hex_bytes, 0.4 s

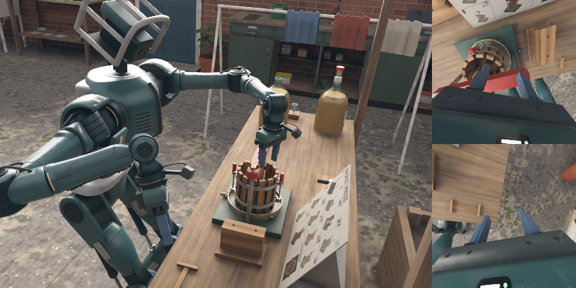R -84 593 674, 28 92 -28, 10 -32 -94, 60. L 208 635 1106, 0 100 2, -73 1 -68, 58. Base. Camera 913, 2 46 89, 100 -5 0

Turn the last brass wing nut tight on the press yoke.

80080080080080080074773897A80080B803756791800800800
